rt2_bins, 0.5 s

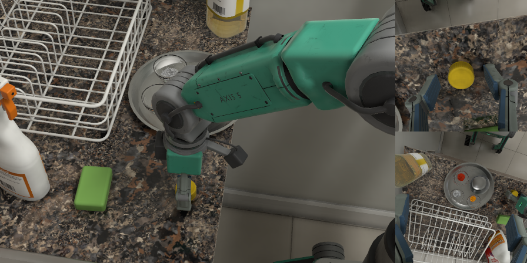R 415 -230 1255, 0 0 -100, 0 100 0, 116. L 476 49 932, 0 0 -100, 0 100 0, 62. Camera 426 558 1707, 4 -63 -78, -100 -9 2

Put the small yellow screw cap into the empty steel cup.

0 128 128 128 128 128 128 0 128 129 128 127 128 128 198
